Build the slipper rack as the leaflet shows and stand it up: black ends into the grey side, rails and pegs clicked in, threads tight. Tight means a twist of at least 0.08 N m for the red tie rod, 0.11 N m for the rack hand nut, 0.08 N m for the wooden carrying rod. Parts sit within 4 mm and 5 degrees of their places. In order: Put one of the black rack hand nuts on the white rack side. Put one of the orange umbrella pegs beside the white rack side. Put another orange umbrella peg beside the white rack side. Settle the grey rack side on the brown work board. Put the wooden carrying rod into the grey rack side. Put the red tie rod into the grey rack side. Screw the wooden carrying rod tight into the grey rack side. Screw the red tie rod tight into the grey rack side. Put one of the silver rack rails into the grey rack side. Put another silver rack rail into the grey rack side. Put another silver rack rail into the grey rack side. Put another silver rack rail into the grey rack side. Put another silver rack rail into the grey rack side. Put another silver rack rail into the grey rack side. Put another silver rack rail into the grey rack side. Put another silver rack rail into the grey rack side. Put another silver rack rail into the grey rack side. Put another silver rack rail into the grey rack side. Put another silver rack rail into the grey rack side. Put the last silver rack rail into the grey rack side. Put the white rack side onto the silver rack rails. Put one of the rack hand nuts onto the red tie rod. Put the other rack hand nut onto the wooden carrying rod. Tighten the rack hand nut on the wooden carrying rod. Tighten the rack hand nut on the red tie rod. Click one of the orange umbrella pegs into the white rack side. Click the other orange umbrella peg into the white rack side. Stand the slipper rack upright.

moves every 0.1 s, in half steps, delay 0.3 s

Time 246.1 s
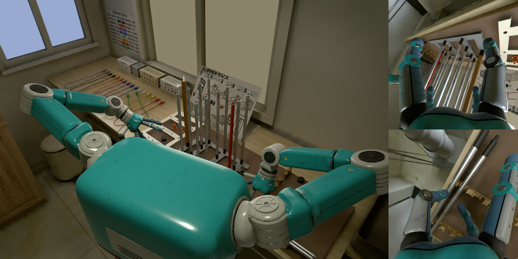C537 R553709409480596483582526551027t500480623i597500608m500520623r405500610e613631374 L450686489575565487444572541126t500573623i573500623m500427623r427500623e360618456

R499500492505492496500
R499500498502498499500
hold
R500498500
hold
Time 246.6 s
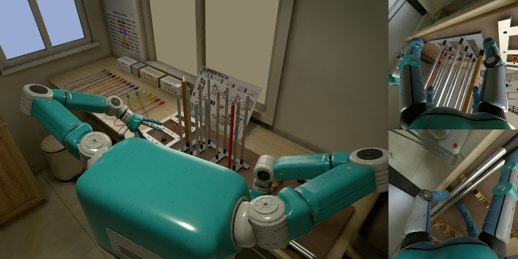C537 R552712403495600495571507570027t500480623i597500608m500520623r405500610e613630375 L450686489575565487444572541126t500573623i573500623m500427623r427500623e359619455

hold
hold
R499506498
R501516496
R500526494
R501532496
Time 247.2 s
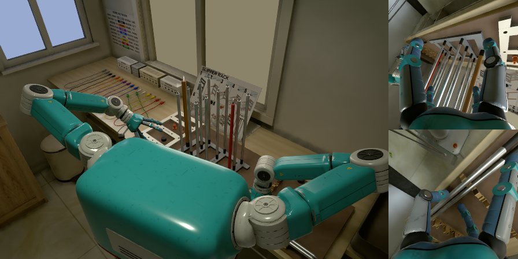C537 R552712403495600495571507570027t500480623i597500608m500520623r405500610e613631375 L450686489575565487444572541126t500573623i573500623m500427623r427500623e359619455

R501528497
R499518498t500503500m500496500r499500499
R499508498t500504500m500495500
hold
Rt500504500m500495500r499500499
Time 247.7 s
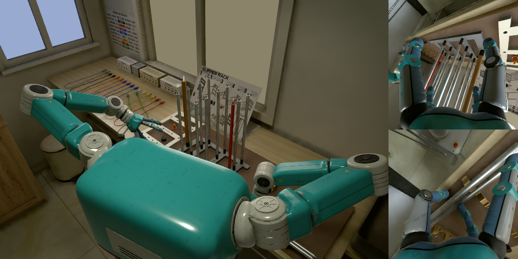C537 R553719403495600495571507570027t500480623i597500608m500520623r405500610e613636376 L450686489575565487444572541126t500573623i573500623m500427623r427500623e359619455

Rt500504500m500495500
Rt500504500m500495500
Rt500504501m500495500
Rt500504501m500494500
Rt500504500m500499499
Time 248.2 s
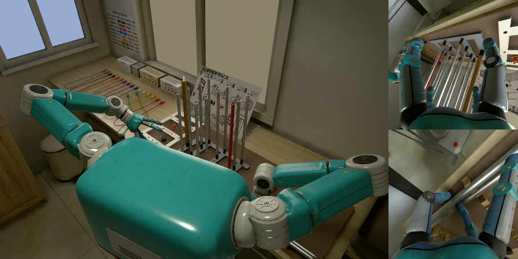C537 R553721403495600495571507570016t500485623i597500608m500515623r405500609e613637376 L450686489575565487444572541126t500573623i573500623m500427623r427500623e359619455

Rt500506500m500500499
Rt500511494i498500501m500483490r501500500
Rt500520486i496500503m500469478r503500502
R500498500t500526478i495500504m500460464r505500504
R500490500t500525479m500462466r507500506
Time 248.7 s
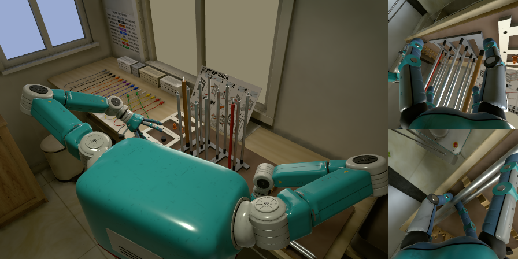C537 R553721403495600495571507570010t500490624i597500608m500513624r405500609e613637376 L450686489575565487444572541126t500573623i573500623m500427623r427500623e359619455

R500478500r508500507
R499468498r509500507
R500466500m500463467r508500506
R500468500
R499474498r506500505
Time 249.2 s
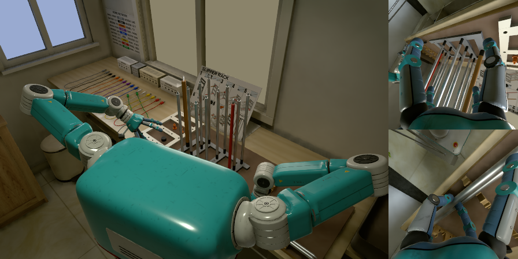C537 R553719403495600495571507570005t500492623i597500607m500510623r406500610e613635376 L450686489575565487444572541126t500573623i573500623m500427623r427500623e359619455

R500484500
Rr505500504
Rr507500506
hold
R499496503498502501500r508500507
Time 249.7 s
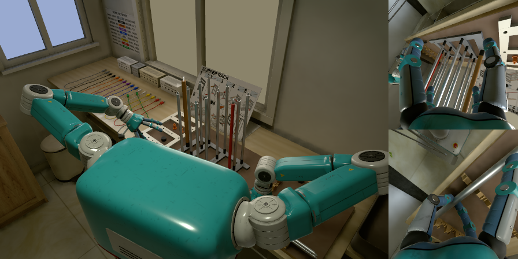C537 R553712403495600495571507570005t500492622i597500608m500510623r405500609e614631374 L450686489575565487444572541126t500573623i573500623m500427623r427500623e359619455

R502488518496518506500
R507476538491538511500
R510466556487558519500r507500505e501486491
R511458568485568524500e500488494
R512454572482572527500e502496493
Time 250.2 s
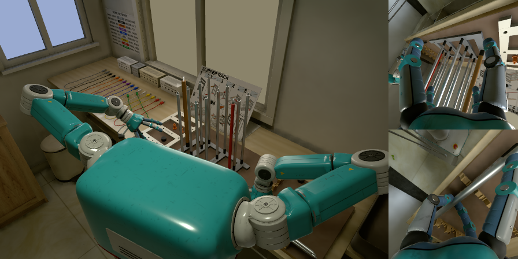C537 R553711405493600494575509566005t500492622i597500608m500510623r405500610e614631374 L450686489575565487444572541126t500573623i573500623m500427623r427500623e359619455

R511454570481574530500r505500504e501500496
R511452568481574532500e504506492
R509452563481572532500e504506492
R506454555482568534500
R500456551483566536500
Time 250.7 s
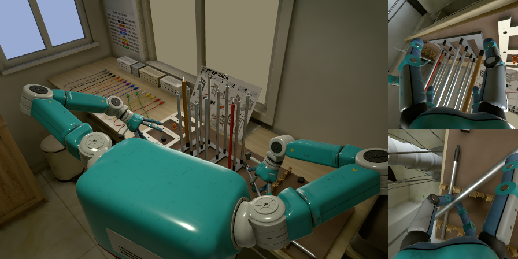C537 R555700423465593492593536506005t500492622i597500608m500510623r405500609e614628372 L450686489575565487444572541126t500573623i573500623m500427623r427500623e359619455

R495458546483566536500
R490460544485566537500
R479462537486564539500
R470464531486562541500
R464468525488558540500e504498482
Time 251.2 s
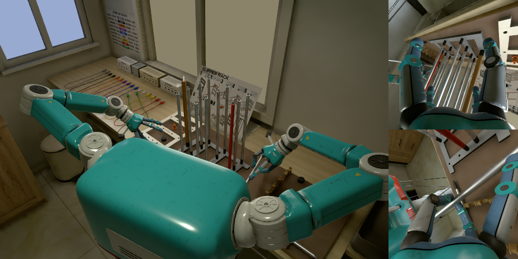C537 R555688439436577510560557444005t500492622i597500608m500510623r404500609e615630369 L450686489575565487444572541126t500573623i573500623m500427623r427500623e359619455

R458472521491556541500
R455476517494554544500
R456482513495550548500
R458484512496548550500
R457488510497546552500
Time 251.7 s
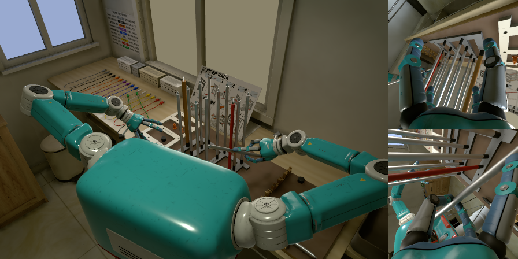C537 R546678448426552543495559419005t500492622i597500608m500510623r404500609e617631364 L450686489575565487444572541126t500573623i573500623m500427623r427500623e359619455

R463496508499546553500
R471504508499544553500
R479512507497542554500
R483518506496540550500
R489522506499532540500
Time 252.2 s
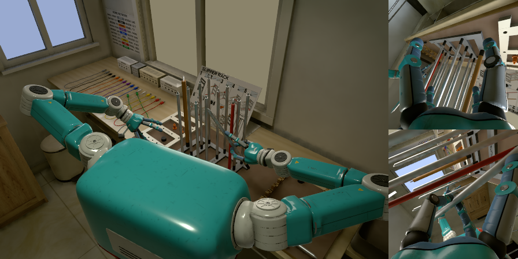C537 R535675453436521574436537433005t500492622i597500608m500510623r404500609e618646363 L450686489575565487444572541126t500573623i573500623m500427623r427500623e359619455

R493524504499522528500
R497522503499514515500
R498516501
R499508498
R499502498
